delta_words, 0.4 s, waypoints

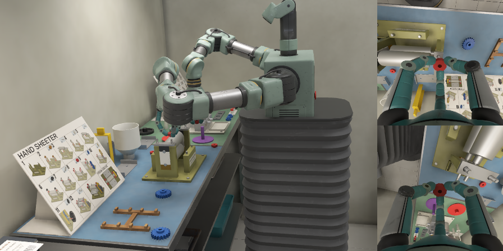R -1 501 1788, 0 100 0, -89 0 46, 22, tips 0 -19 146, 16 9 147, -17 10 146. L -98 474 1548, 1 100 -1, 32 -2 -95, 21, tips 0 17 147, 16 -9 146, -18 -10 146. Base. Camera 669, -2 28 96, 100 7 0

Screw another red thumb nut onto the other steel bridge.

R left 43 up 34 near 38 ccw 28 close 15t500512494i483492490m514492492 L left 1 down 5 away 2 ccw 1 close 15t500488494i484509491m516508491 B500500500
